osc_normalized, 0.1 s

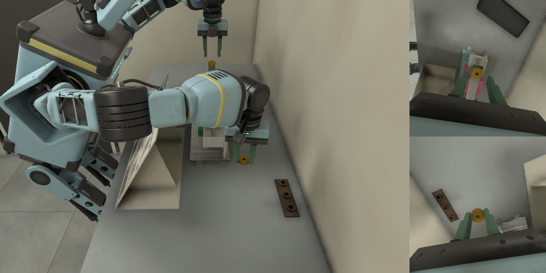R 570 -297 152, 1 -1 -100, -99 15 -1, 28. L 489 183 278, 0 0 -100, 100 0 0, 41. Base. Camera 459 -901 690, 0 80 -60, 100 0 0

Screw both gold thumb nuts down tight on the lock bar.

[-0.047, 0.099, 0.081, -0.004, -0.003, 0.020, 0.65, 0.000, 0.000, 0.000, 0.000, 0.000, 0.000, 0.25, 0.000, 0.000, 0.000]
